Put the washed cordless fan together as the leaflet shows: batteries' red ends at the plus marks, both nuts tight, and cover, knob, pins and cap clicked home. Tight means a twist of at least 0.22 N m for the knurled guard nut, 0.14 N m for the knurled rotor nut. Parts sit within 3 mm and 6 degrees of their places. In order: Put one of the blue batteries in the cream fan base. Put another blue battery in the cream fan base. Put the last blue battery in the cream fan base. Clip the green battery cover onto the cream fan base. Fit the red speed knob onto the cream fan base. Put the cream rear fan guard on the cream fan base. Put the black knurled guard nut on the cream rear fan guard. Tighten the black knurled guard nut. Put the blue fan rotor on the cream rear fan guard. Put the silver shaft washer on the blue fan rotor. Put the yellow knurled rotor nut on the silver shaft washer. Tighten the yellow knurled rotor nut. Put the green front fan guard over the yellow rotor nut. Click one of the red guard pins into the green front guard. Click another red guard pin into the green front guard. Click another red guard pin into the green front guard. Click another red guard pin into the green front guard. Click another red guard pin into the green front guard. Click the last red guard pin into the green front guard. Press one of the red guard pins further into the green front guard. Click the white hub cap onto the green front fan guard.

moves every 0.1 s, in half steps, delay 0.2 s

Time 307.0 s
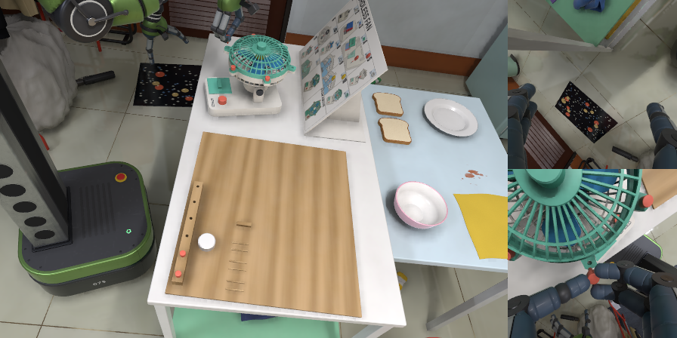C552 R504644482494599491446490417002t500489629i512511631m488505629e434592414 L450703546532592522424539448126t500575645i512426647m488426647e385596504

R499502497496500499500
R501506498492500497500
R501508498491500497500
R501506498
R499504497497500497500
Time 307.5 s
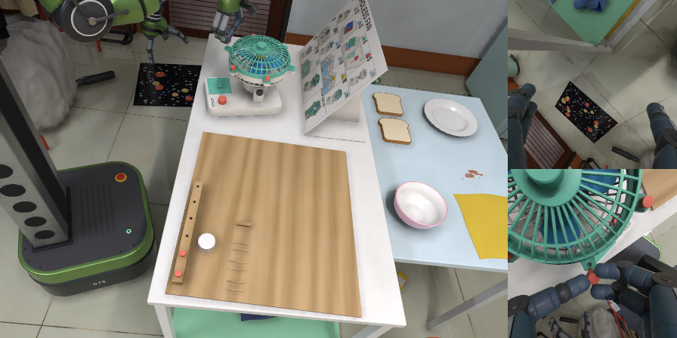C552 R505645482495599488446487417002t500489629i512511631m488505629e434592415 L450703546532592522424538448126t500575645i512426647m488426647e385596504

R499502497
hold
R498498499500500500500
hold
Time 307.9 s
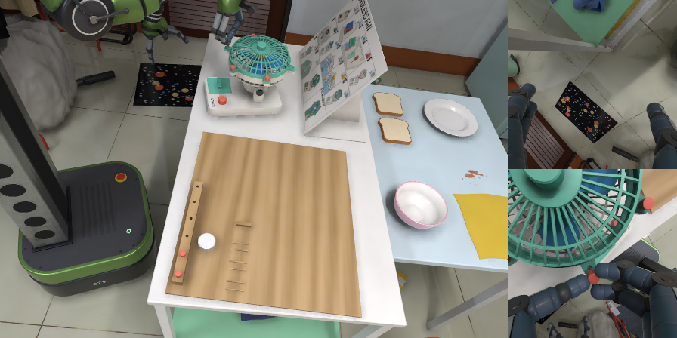C552 R505645482496599487445487417002t500489629i512511631m488505629e434592415 L450703546532592522424539448126t500575645i512426647m488426647e385596504

hold
R498506499
R498512499499500502500
R498516499
R500516500
R499516497
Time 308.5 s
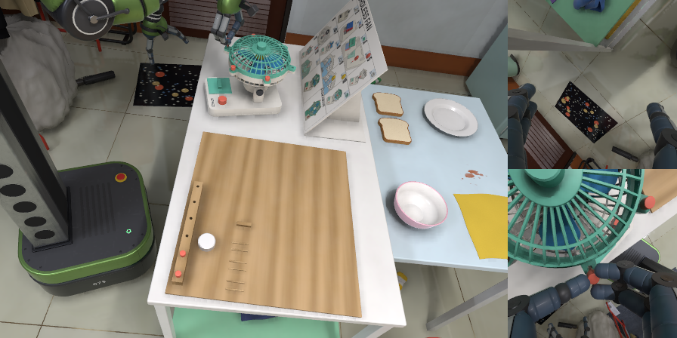C552 R505647482496599486445486417002t500489629i512511631m488505629e435591416 L450703546532592522424538448126t500575645i512426647m488426647e385596504

R499516497
R497512497t500505497i500496499
hold
hold
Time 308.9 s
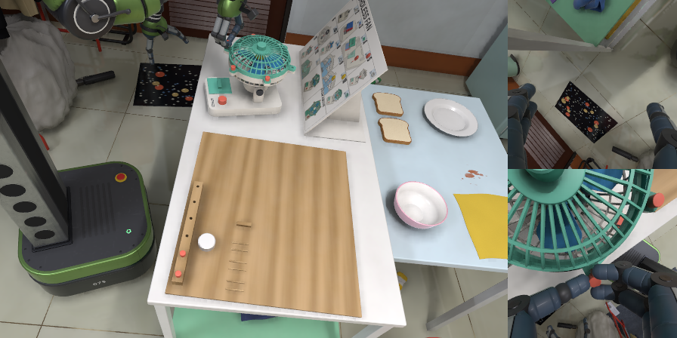C552 R505649482495599486445486417000t500490629i512509629m488505628e435591416 L450703546532592522424539448126t500575645i512426647m488426647e385596504

Rm500499500
hold
hold
Rt500502499i500497499m500501501
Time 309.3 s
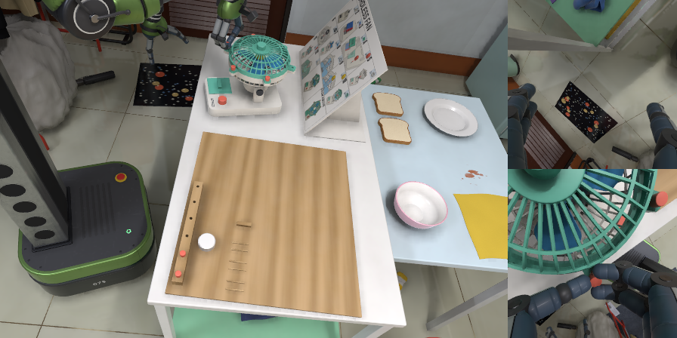C552 R505650482495599486445486417000t500490628i512509630m488505629e435591416 L450703546532592522424538448126t500575645i512426647m488426647e385596504

Rt500494501i500505500m500510502
Rt500486501i500514500m500515501
Rt500486501i500515500m500519501
Rt500487500i500514500m500515500
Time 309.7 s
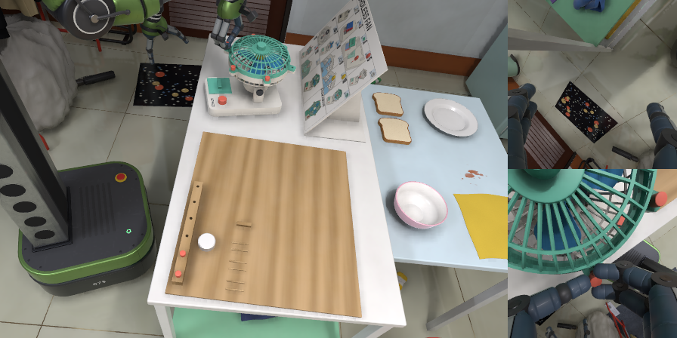C552 R505650482495599486445486417006t500487628i512512630m488510630e435591416 L450703546532592522424539448126t500575645i512426647m488426647e385596504

Rt500493500i500508500
Ri500503500m500504500
hold
hold
